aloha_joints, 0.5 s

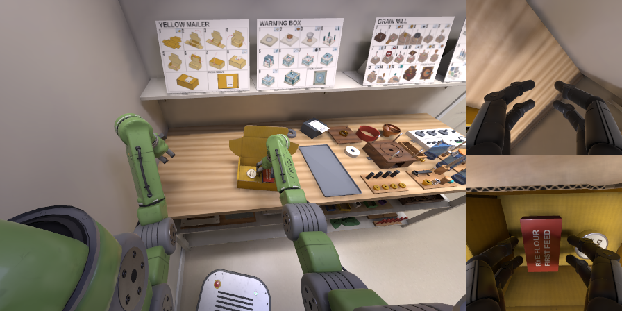R joints -12 18 50 31 35 -110 -47, 629 -84 35, 12 1 -99, -9 100 0, 78, tips 19 -49 146, 18 45 146, -18 45 147, -18 -45 147. L joints 25 -16 75 80 55 -139 -96, 513 390 240, 46 19 -87, 47 78 42, 30, tips 18 23 146, 18 -23 146, -18 -24 146, -18 23 147. Torso joints 746. Base. Head 10 48. Camera 111 15 731, 66 12 -75, 18 -98 0
[0.431, -0.280, 1.304, 1.394, 0.955, -2.426, -1.668, 0.24, 0.018, 0.023, 0.146, 0.018, -0.023, 0.146, -0.018, -0.024, 0.146, -0.018, 0.023, 0.147, -0.213, 0.311, 0.864, 0.533, 0.605, -1.929, -0.821, 0.62, 0.019, -0.049, 0.146, 0.018, 0.045, 0.146, -0.018, 0.045, 0.147, -0.018, -0.045, 0.147, 0.746, 0.000, 0.000, 0.000, 0.176, 0.839]

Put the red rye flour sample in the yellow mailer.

[0.432, -0.281, 1.304, 1.395, 0.955, -2.427, -1.668, 0.24, 0.018, 0.023, 0.147, 0.018, -0.023, 0.146, -0.018, -0.024, 0.146, -0.018, 0.023, 0.147, -0.214, 0.288, 0.925, 0.536, 0.636, -1.987, -0.792, 0.62, 0.019, -0.048, 0.146, 0.018, 0.046, 0.146, -0.018, 0.046, 0.147, -0.018, -0.046, 0.146, 0.746, 0.000, 0.000, 0.000, 0.177, 0.839]
